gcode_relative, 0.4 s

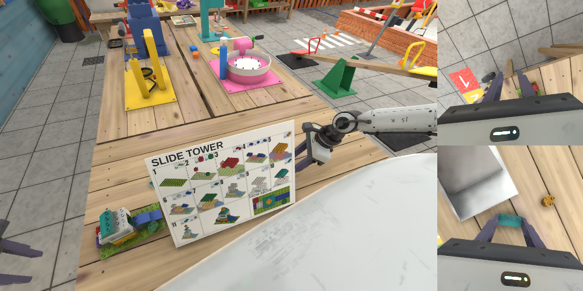R 342 -472 28, 22 24 -95, 72 -69 0, 63. L 396 336 104, 0 0 -100, 93 -36 0, 40. Base. Head -29 50. Camera 138 -37 610, 56 -31 -77, -48 -88 0

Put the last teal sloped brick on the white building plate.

T1 G91 G1 X49.2 Y-39.3 Z59.5 A-0.1 B-0.2 C1.0 S52.8
